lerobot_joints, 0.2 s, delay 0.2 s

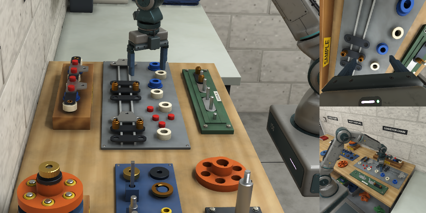R joints 23 32 -7 95 4 53 33, 529 -257 72, -1 0 -100, -90 -43 1, 98. Torso joints 516. Base. Camera 643 1260 698, -9 -89 -44, -100 8 5
{"j1.pos": 23.4, "j2.pos": 32.4, "j3.pos": -7.2, "j4.pos": 95.4, "j5.pos": 4.4, "j6.pos": 52.6, "j7.pos": 32.6, "grip.pos": 89, "t1.pos": 516.1, "forward.pos": 0.0, "left.pos": 0.0, "turn_left.pos": 0.0}

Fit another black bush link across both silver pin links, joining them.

{"j1.pos": 15.4, "j2.pos": 39.6, "j3.pos": -12.1, "j4.pos": 85.1, "j5.pos": 8.8, "j6.pos": 56.5, "j7.pos": 58.3, "grip.pos": 89, "t1.pos": 516.2, "forward.pos": 0.1, "left.pos": 0.0, "turn_left.pos": 0.0}
